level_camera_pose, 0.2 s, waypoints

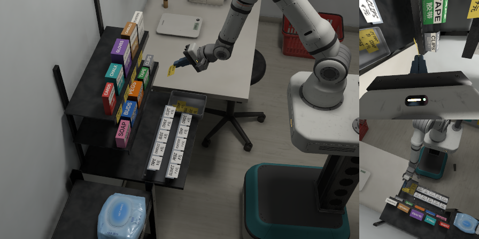R -11 1234 1352, -79 57 23, -55 -82 15, 0. Camera 1446, 0 76 65, 100 0 0
R497809588421557523445418515000

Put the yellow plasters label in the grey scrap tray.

R500817587431570518432429517000
